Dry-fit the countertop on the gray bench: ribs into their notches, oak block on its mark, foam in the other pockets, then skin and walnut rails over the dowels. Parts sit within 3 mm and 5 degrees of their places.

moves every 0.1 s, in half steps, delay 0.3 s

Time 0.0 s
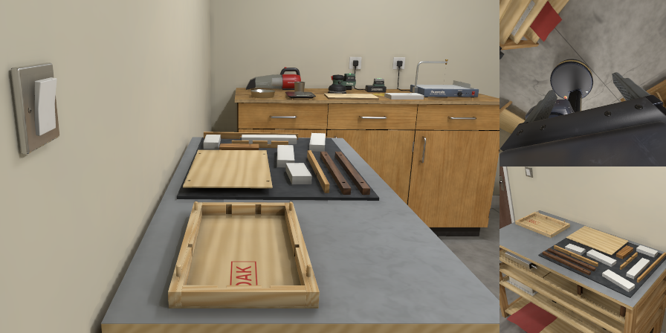C515 R704539520499600500540500592110e740461445

hold
B501499501
B505495503
B510490505
B516485508
B520481511
B525476514
B529472516
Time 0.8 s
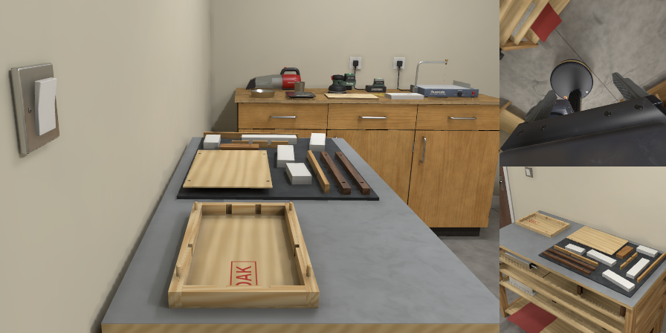C515 R702539523499600500539500592110e739461448

R499500502 B534468518
B538465520
B541462522
B544459524
B547456526
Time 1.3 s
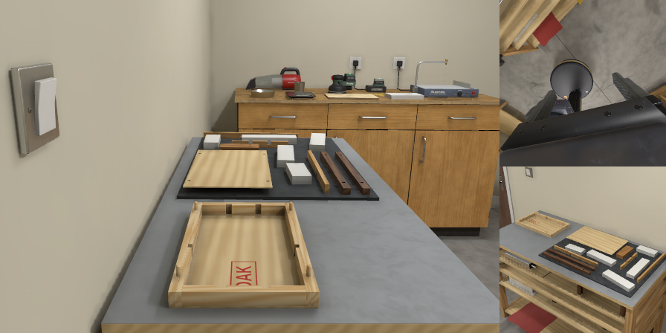C515 R687538539499600500534500594110e730461465

B549454526
B551453527
B552452528
B553451528
B553451528
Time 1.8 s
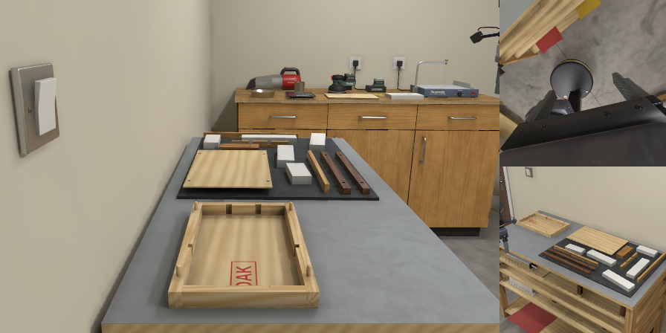C515 R662539563500600500525500597110e712461492

B553451528
B552453528
B551453528
B548455526
B546457525
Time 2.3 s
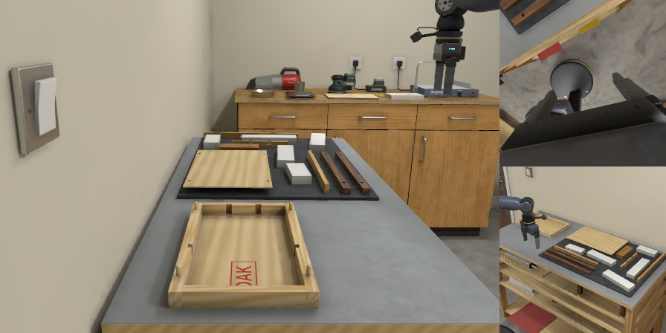C515 R634539585500600500515500599110e688461522

B543460523
B540462522
B537466520
B533470517
B528473515
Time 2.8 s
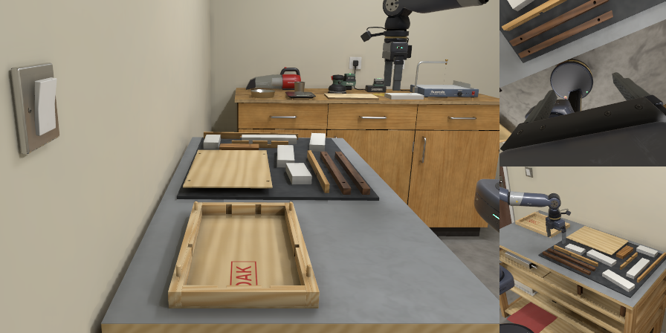C515 R604539604500600500505500600110e664461546

B523477513
B518482510
B514487507
B509492505
hold
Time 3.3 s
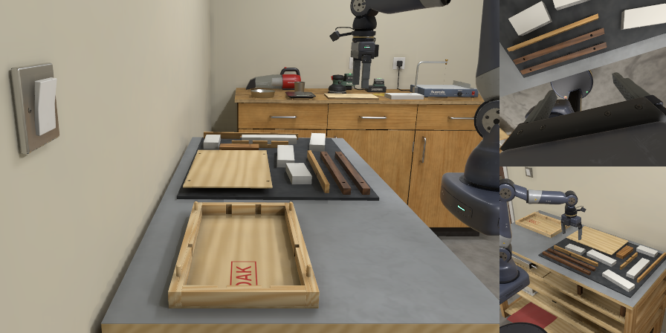C515 R582539615500600500499500600110e647461561

hold
hold
hold
hold
R492506476
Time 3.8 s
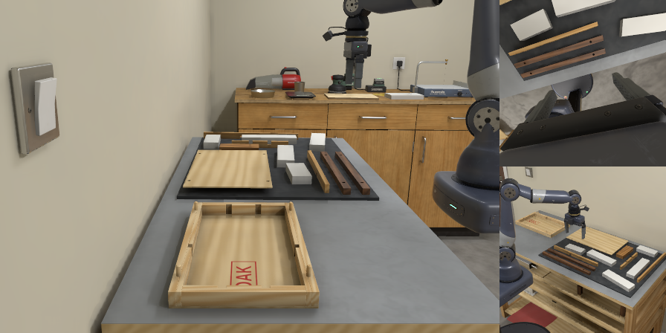C515 R578539617500600500497500600110e642461564

R479516447
R468524420
R461528403
R458532393
R455534390500500500497
R455534390
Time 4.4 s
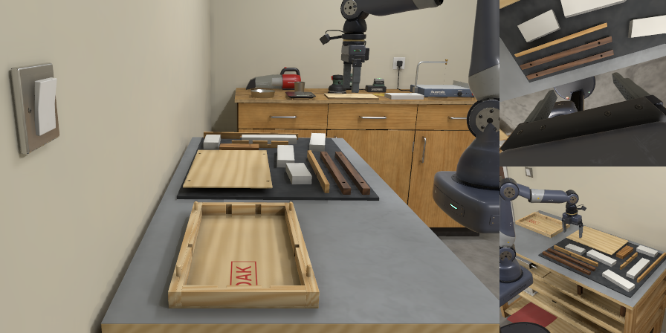C515 R574542607500600500497500600110e643461562

R455534390
R457534391
R455534390
R455532390
R455532390
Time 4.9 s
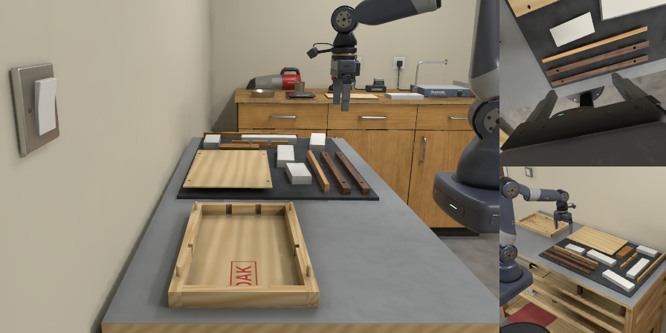C515 R563550580500600501498499600107e638461557

R455534390497500501497
R455534390
R454532392
R455532390
R454534392
